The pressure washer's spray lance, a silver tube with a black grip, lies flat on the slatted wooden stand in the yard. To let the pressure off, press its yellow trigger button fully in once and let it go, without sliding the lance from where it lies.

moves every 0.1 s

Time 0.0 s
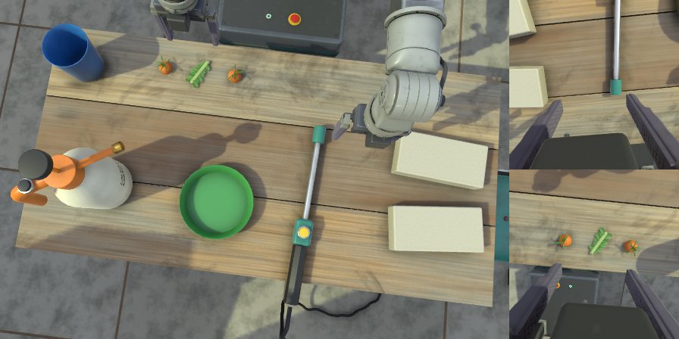C582 R467686343500600500401500512080e470623368 L547686292500600500401500513080e550623317

R500499501 L500499501500500500460
R500499499498500500500 L498499496498500500460
R500499498494500501500 L495498490494500501460
R500498496489500501500 L491497481489501502460
R500495494484500502500 L488495473485501502460
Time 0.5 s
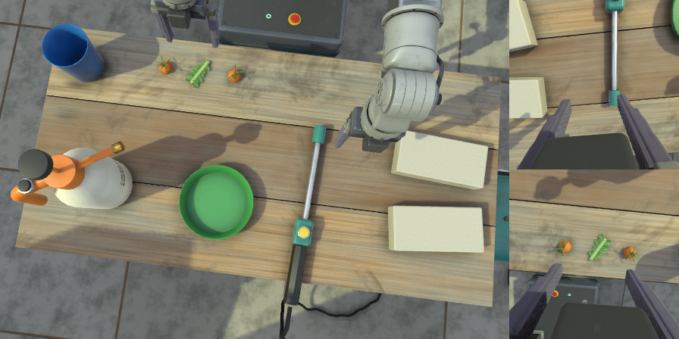C582 R466685341499600490401500512080e470623371 L544686287498600491401500513053e549623318

R499493493482500502500 L486493468482502503460
R499490492481500502500 L485490466481501503460
R499487493481500502500 L485488467481501503460
R499485494480500502500 L484485468481501503500
R499482495480501502500 L484482469481502503500
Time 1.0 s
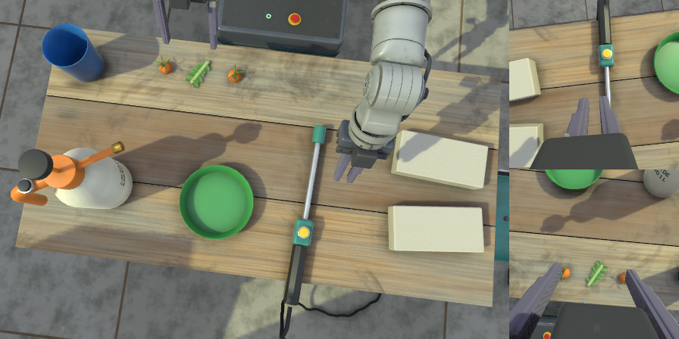C582 R466681338495593463401500512080e472623386 L538681272494593464401499515013e546623320

R500480496480501502500 L484480470481502503500
R500477497481500503500 L484478471481502503500
R500475498481500503500 L485475473481501503500
R500472500480500503500 L485473474480501503500
R500471502480500502500 L485471476481501503500
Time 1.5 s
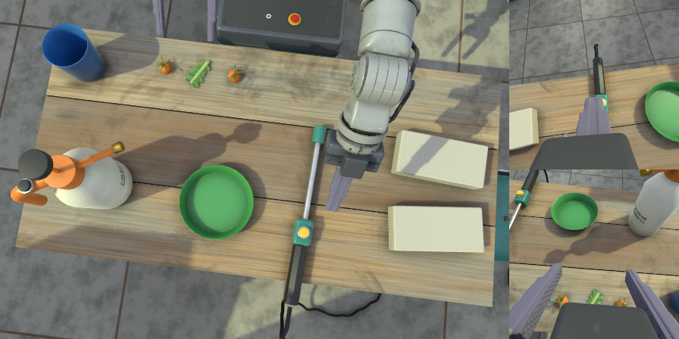C582 R466669337491574433401500513080e475623402 L529670257487575435402499518000e542623322

R500474503484500502500 L486473480483501502500
R500478502487500501500 L489477485486501502500
R500486501492500501500 L494485491491501501500
L498492496
hold
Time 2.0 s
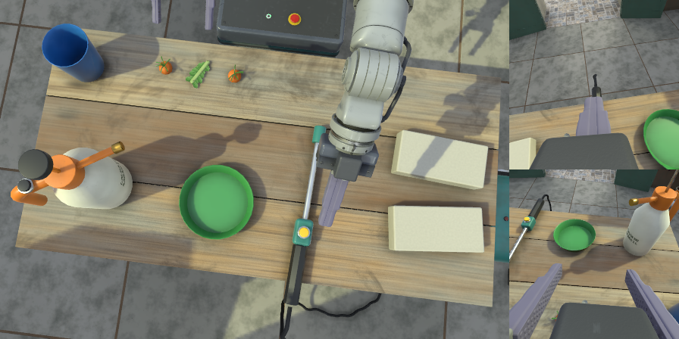C582 R466662337490562422401500513080e475623411 L525662252485563424402500520000e540623324

hold
hold
hold
hold
L501499501
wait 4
R501502500e500503500 L500502501e500503500
R501507500e500508500 L500507501e500508500
R500514500e500515500 L500514501e500515500
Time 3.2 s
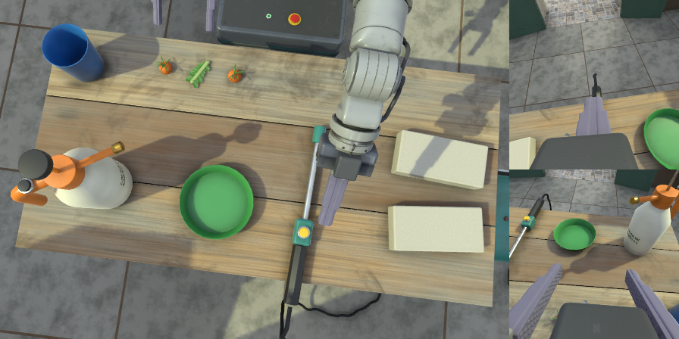C582 R466664337490562422401500513080e476624410 L525664252485563424402500520000e540624324

R500520501e500520500 L500520500e500520499
R500525501e500524499 L500525500e500524498
R500529501e500525498 L500529500e499525497
R500531500e500525497 L500531500e499525497
R500529500e500525498 L500528500e500525498
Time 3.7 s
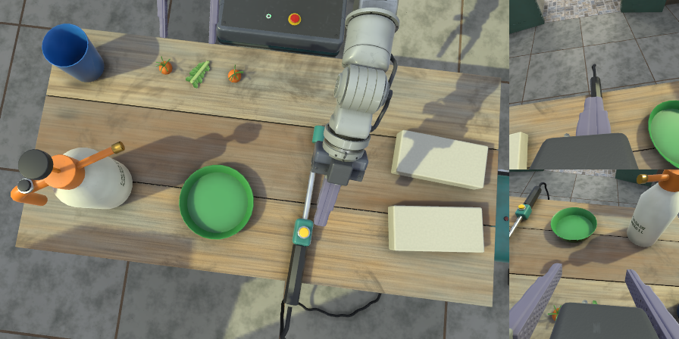C582 R466677337490564424401500513080e475635410 L525677252485564425402500520000e540635324

R500528500e500525499 L500527501e500525499
R500526501e500524500 L500526501e500524500
R500526501e500525500 L500526501e500525500
R500527501e500525500 L500527500e500525499
R500527500e500525499 L500527500e500525499
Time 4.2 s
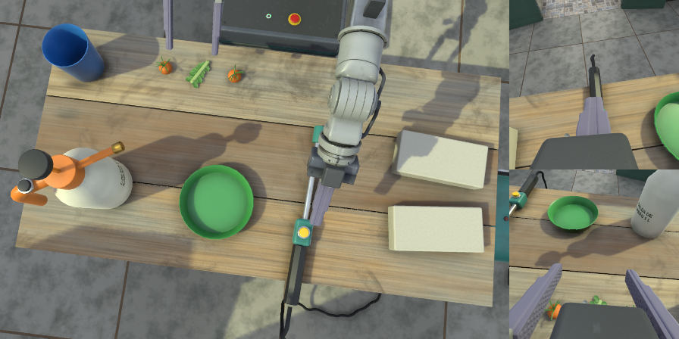C582 R466689337490564424401500513080e475648410 L525690252485564425402500520000e540648324

R500526500e500525500 L500526500e500525499
R500527500e500525500 L500527501e500525500
R501527501e500525500 L500527501e500525500
R501527501e500524499 L500527501e500524499
R500527501e500525500 L500527500e500525499
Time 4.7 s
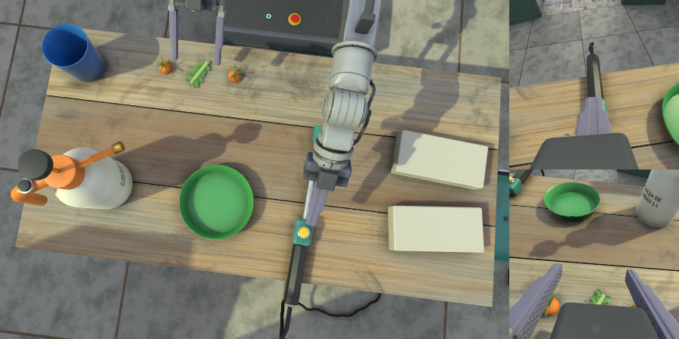C582 R466702337490564424401500513080e476660410 L525702252485564425402500520000e540660324

R500526500e500525499 L500526500e500525499
R500525500e500525500 L500525500e500525500
R500522500e500525502 L501522501e501525502
R500516501e500520502 L501516501e501520503
R500509501e500512502 L500509500e501512501
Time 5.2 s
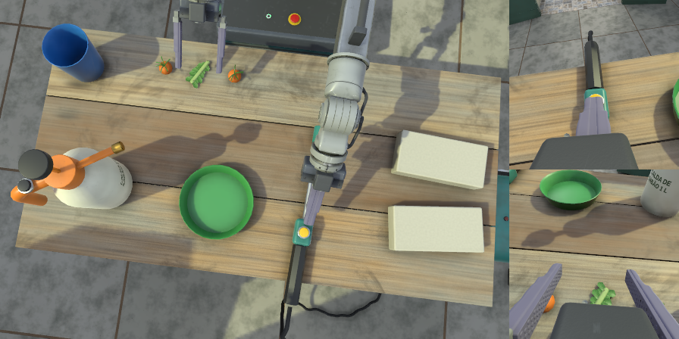C582 R466712337490562422401500513080e476673411 L525713252485563424402500520000e540673324

L500502500
hold
hold
L499501496501500500500
L498503491503500500500
L497506487504500500500
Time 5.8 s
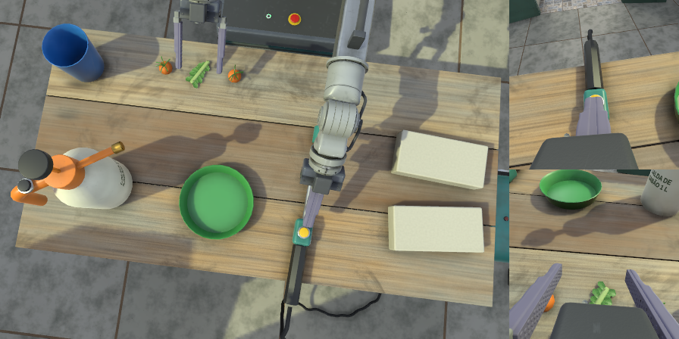C582 R466713337490562422401500513080e476673411 L525714250485564425402500520000e539673322

L498508487505500499500
L498509490506500499500
L499509493506500499500
L499508496506500499500
L500508499506500499500
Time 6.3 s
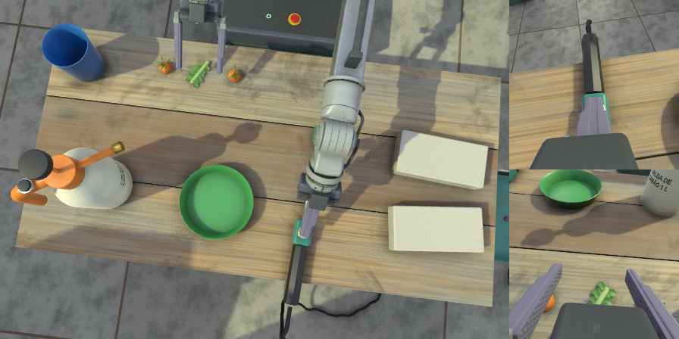C582 R466713337490562422401500513080e476673411 L524718246486571431402500520000e538673313

L500507500505500499500
L500506501505500499500
L500507500505500499500
L500507500504500499500
hold
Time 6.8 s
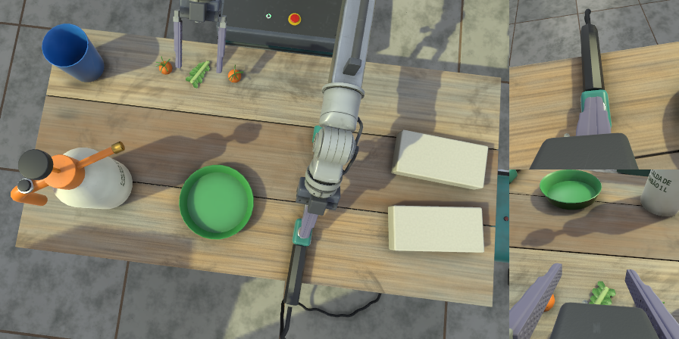C582 R466712338490562422401500513080e476673411 L524720245487575435402500520000e537673310

hold
L500500501500500500500
L500496501496500501500
L500490501493500501500
L500487502492500502540
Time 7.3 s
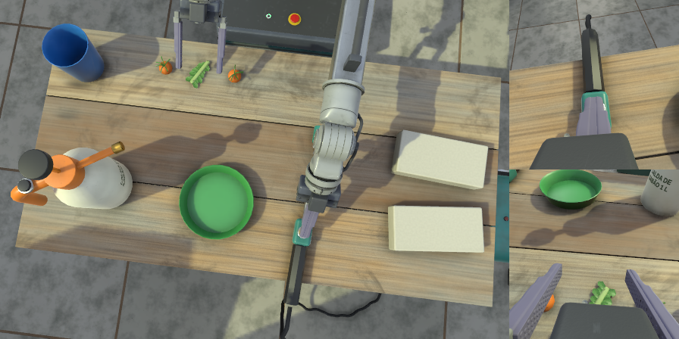C582 R466713337490562422401500513080e476674411 L524719246486572432402500520000e538674313

L501483507490500502540
L503481513490500502540
L504482523490500502540
L505484530492500502540
L507486537493500501540
